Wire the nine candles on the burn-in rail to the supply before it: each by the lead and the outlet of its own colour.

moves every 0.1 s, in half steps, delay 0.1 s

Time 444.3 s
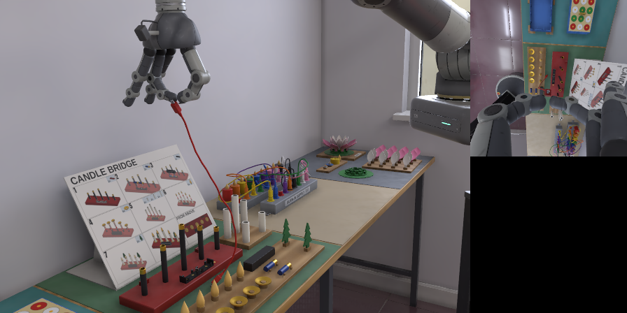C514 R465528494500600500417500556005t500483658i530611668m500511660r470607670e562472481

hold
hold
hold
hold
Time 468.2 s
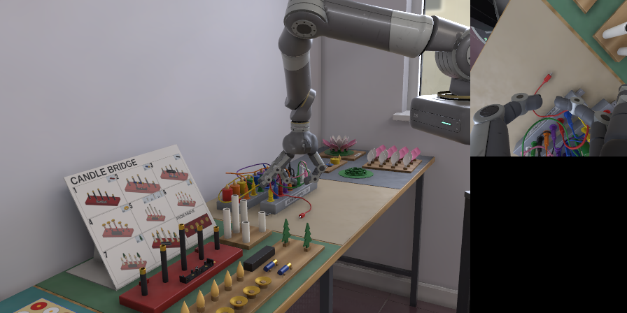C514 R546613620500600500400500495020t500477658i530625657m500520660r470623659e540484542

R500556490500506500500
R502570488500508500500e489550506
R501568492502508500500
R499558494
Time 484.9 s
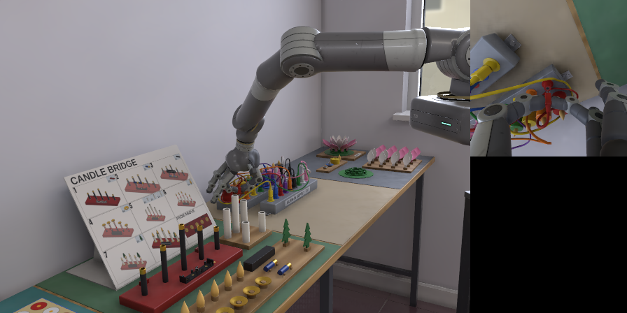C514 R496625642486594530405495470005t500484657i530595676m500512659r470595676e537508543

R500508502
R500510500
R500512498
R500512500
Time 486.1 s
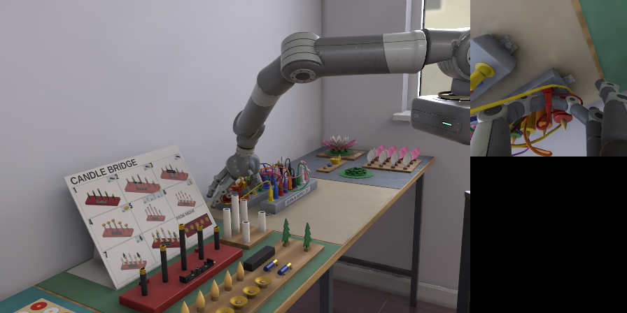C514 R496629643485594531405495470006t500484656i530595676m500513659r470595676e537511544

R500512498t500517490i500502499m500472481r500503499
R500502498t500508495i500514493m500485491r500513494
Rt500498500i500521487m500501499r500524486
R500502500t500494501i500525483m500508501r500522486
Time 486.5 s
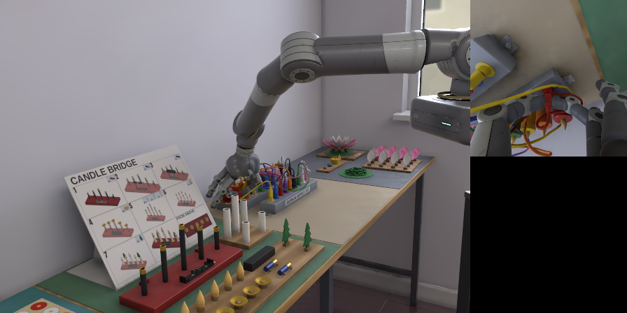C514 R496629643486594531405495470005t500484657i530599675m500512659r470599674e537511544

Rt500494501i500518487m500509501r500518486
Rt500494501m500508501
Rt500497501m500503501
Ri500501499
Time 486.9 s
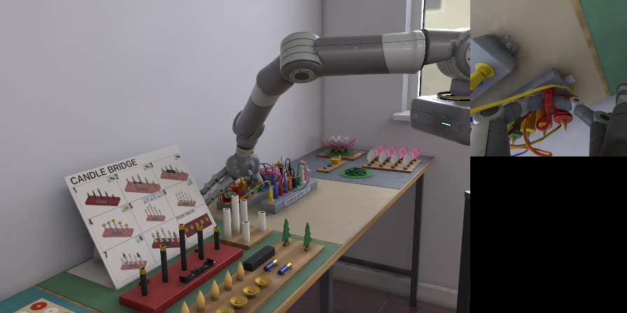C514 R496630643486594531405495470019t500478657i530624658m500520660r470622659e537511544

R500498498t500501500m500499500
Rt500501500
hold
R500500500
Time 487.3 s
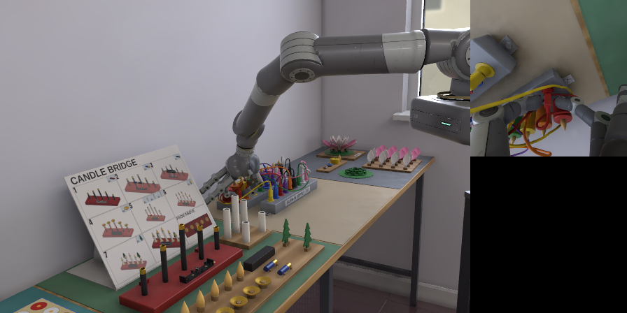C514 R496629642486594531405495470020t500478658i530625657m500521660r470624657e537511544

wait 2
R500482498
R503460494
R504438490499500494500e500466476
R504424489500500486500e499474469
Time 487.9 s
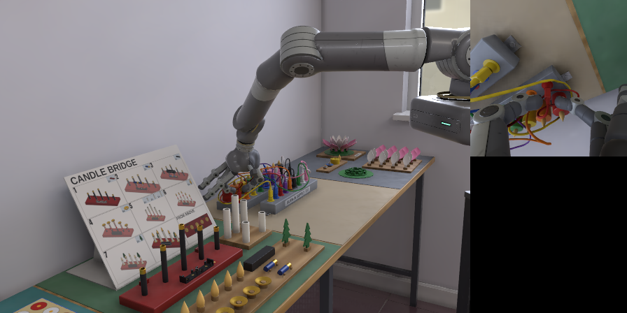C514 R496623641486594530405496470020t500478658i530625657m500521660r470624657e536507543

R502430490501500470500
R501440496502502454500
R500448500503502446500
R502450500505504448500
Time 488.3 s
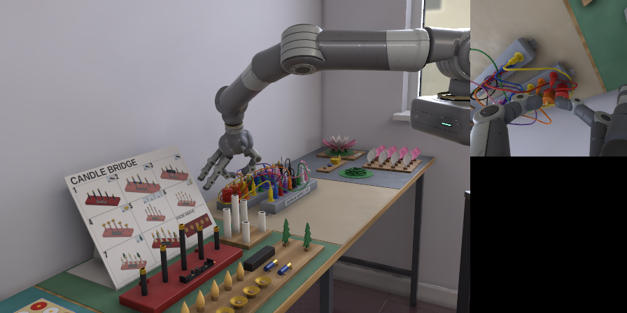C514 R497608640510594531407520470020t500478658i530625657m500521660r470625657e536506538

R502450500504506452500
R506440501503506458500
R510420504504504466500
R517400505502502476500
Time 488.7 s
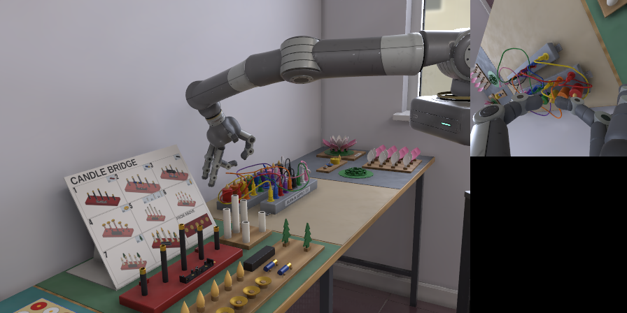C514 R498595640542584533418551474020t500478658i530625657m500521660r470625657e537512548

R532390505502498490500e499434482
R543410509502494502500e500424443
R546456506500488510500
R545488508502482514500
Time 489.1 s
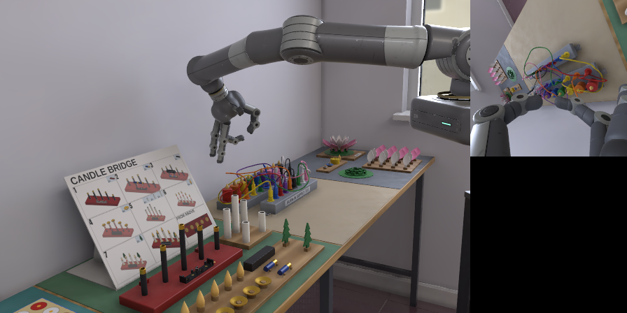C514 R506575641544582536421554472020t500478658i530625657m500521660r470625657e537500545

R545498510504480515500
R547498510504478515500
R549502510503478517500
R555508511503478519500
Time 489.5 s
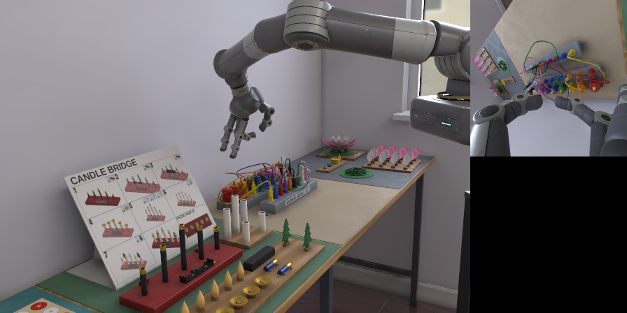C514 R516575644528586543420545460020t500478658i530625657m500521660r470625657e538492530

R559514512503476521500
R563516513503476521500
R555514511501480518500
R543514509500484514500
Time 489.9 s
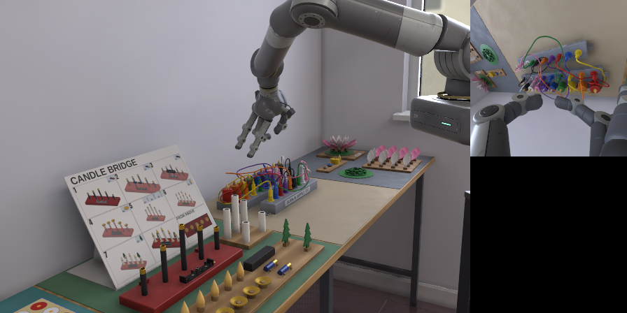C514 R528578646506588547422533447020t500478658i530625657m500521660r470625657e542479525

R535512508500486512500
R533512508500488512500
R535512506498488512500
R535512506498486510500
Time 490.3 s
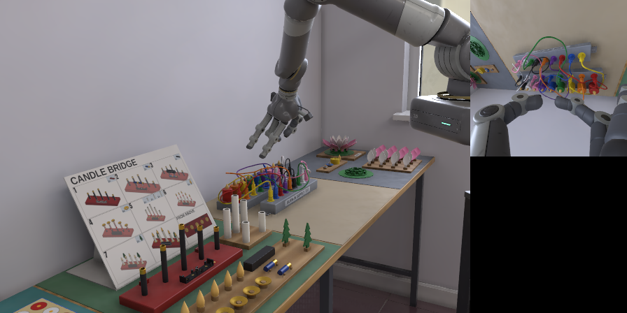C514 R536581648493588546425526439020t500478658i530625657m500521660r470625657e548465534

R537514508498486512500e529460556
R539516507498486514500e520480550
R539516507498484514500e512492547
R541514511498484514500
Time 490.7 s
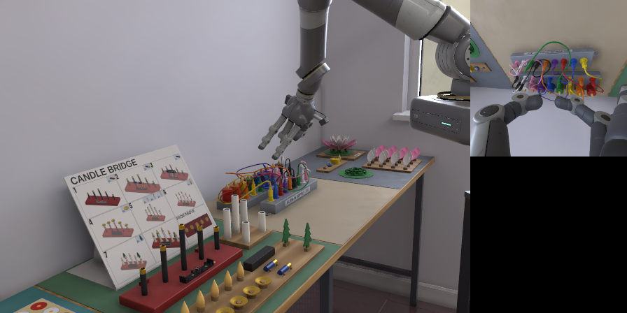C514 R544584650480588544429518432020t500478658i530625657m500521660r470625657e554457546

R541516511498486514500
R547520512497484518500
R561524512494478521500
R562522515494480521500
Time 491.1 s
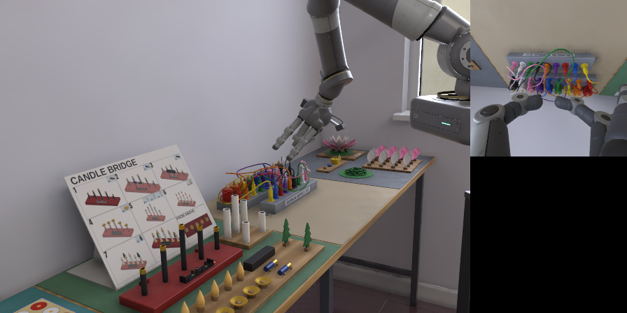C514 R554588652464585538437508423020t500478658i530625657m500521660r470625657e556458558

R545516512495486515500
R522510504497492508500
hold
R500500500500500502500
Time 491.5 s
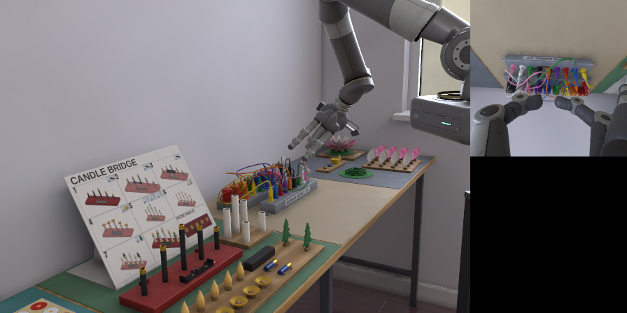C514 R562591653453582532444500417020t500478658i530625657m500521660r470625657e561461574

hold
R502500500
hold
hold
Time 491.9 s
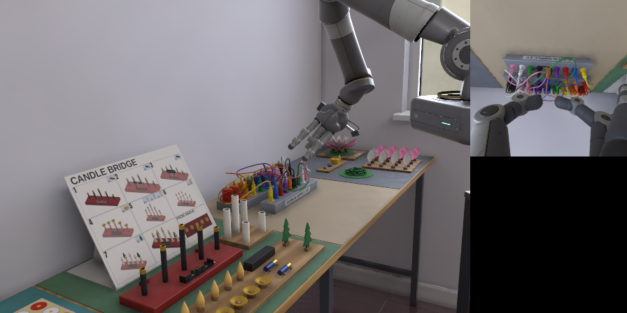C514 R562591654452582532444500417020t500478658i530625657m500521660r470625657e561461575

hold
hold
hold
hold
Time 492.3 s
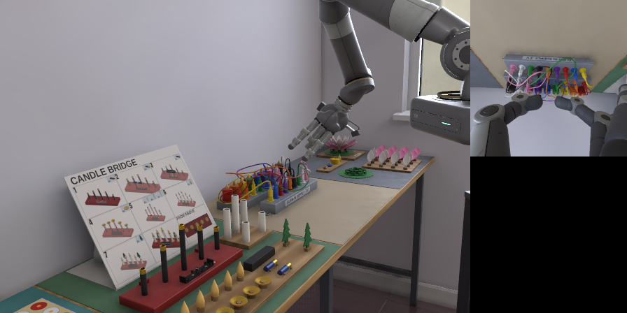C514 R562591654452582532444500417020t500478658i530625657m500521660r470625657e561461575

hold
hold
hold
hold
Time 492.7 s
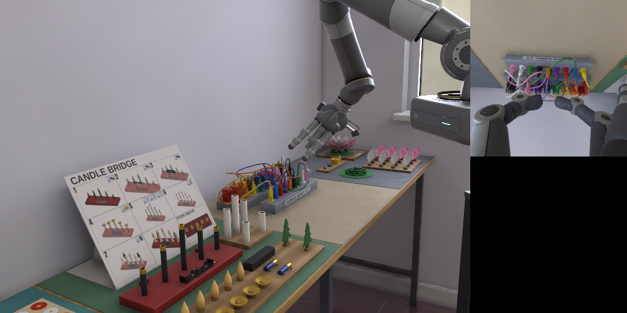C514 R562591654452582532444500417020t500478658i530625657m500521660r470625657e561461575

done
